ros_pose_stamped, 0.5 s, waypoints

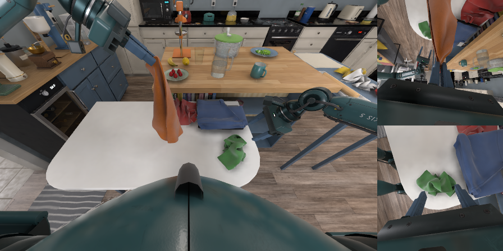R 437 -270 996, 18 41 -89, 98 -7 17, 70. L 463 102 1266, 17 -66 -73, 98 11 13, 5. Base. Head 0 49. Camera 108 -1 1400, 66 0 -75, 0 -100 0
right_pose: {position: {x: 0.4366, y: -0.2704, z: 0.9965}, orientation: {x: -0.700, y: -0.675, z: -0.214, w: 0.088}}
right_gripper: {position: 0.0702}
left_pose: {position: {x: 0.4629, y: 0.1022, z: 1.2658}, orientation: {x: 0.638, y: 0.677, z: -0.195, w: 0.312}}
left_gripper: {position: 0.0048}
base: {forward: 0.0000, left: 0.0000, turn_left: 0.000}
head: {pan: 0.001, tilt: 0.852}

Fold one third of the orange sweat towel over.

right_pose: {position: {x: 0.4364, y: -0.2695, z: 0.9970}, orientation: {x: -0.700, y: -0.675, z: -0.214, w: 0.088}}
left_pose: {position: {x: 0.4628, y: 0.1030, z: 1.2667}, orientation: {x: 0.639, y: 0.677, z: -0.194, w: 0.311}}
left_gripper: {position: 0.0067}
base: {forward: 0.0011, left: 0.0772, turn_left: -0.002}
